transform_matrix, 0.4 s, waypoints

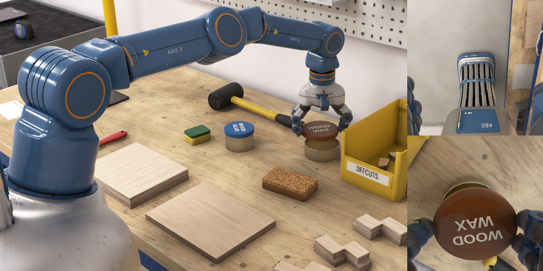R 0 -810 981, 1 -1 -100, 77 64 0, 80, tips 0 -52 115, 15 50 117, -15 51 117. L 516 -7 1237, 0 0 -100, 0 -100 0, 115, tips 0 72 116, 15 -71 117, -15 -71 117. Camera -808 265 1656, 67 -58 -46, -68 -73 -6
right matrix: -0.641 0.767 0.010 0.000 0.767 0.641 -0.014 -0.810 -0.017 -0.001 -1.000 0.981; gripper: 0.080; thumb: 0.000 -0.052 0.115; index: 0.015 0.050 0.117; middle: -0.015 0.051 0.117
left matrix: 1.000 0.000 0.001 0.516 0.000 -1.000 0.000 -0.007 0.001 0.000 -1.000 1.237; gripper: 0.115; thumb: 0.000 0.072 0.116; index: 0.015 -0.071 0.117; middle: -0.015 -0.071 0.117

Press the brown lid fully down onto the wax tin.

right matrix: -0.642 0.767 0.010 -0.006 0.763 0.640 -0.087 -0.808 -0.074 -0.048 -0.996 0.957; gripper: 0.066; thumb: 0.000 -0.047 0.116; index: 0.015 0.044 0.117; middle: -0.014 0.045 0.117
left matrix: 1.000 0.000 0.001 0.517 0.000 -1.000 0.000 -0.007 0.001 0.000 -1.000 1.237
